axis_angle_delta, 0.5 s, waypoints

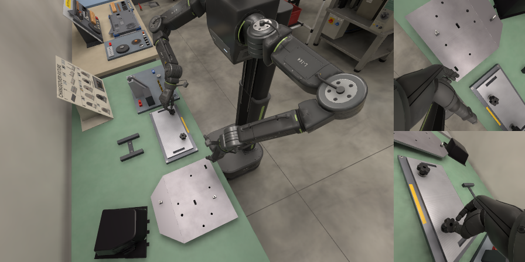R 421 -15 961, -1 0 -100, 87 50 -1, 0, tips 14 34 100, 14 50 102, 5 37 61, -8 34 54, -18 33 49. L 352 332 1021, 23 -84 -48, -17 -52 83, 81, tips 13 11 103, 17 -89 104, 3 -90 105, -11 -90 102, -24 -88 86. Base. Camera 469 699 1701, -13 -56 -82, -92 38 -11

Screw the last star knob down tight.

right position: 0.0 0.0 -0.1; rotation: 0.09 -1.00 0.01 0.4; gripper: 2.6; thumb: -0.2 -2.2 0.4; index: -0.1 1.7 0.3; middle: -0.1 0.0 0.2; ring: 0.0 0.0 0.2; little: 0.0 0.0 0.2
left position: 0.0 0.0 0.0; thumb: 0.0 0.0 0.0; index: 0.0 0.0 0.0; middle: 0.0 0.1 0.0; ring: 0.0 0.1 0.0
base: 0.0 0.0 0.0
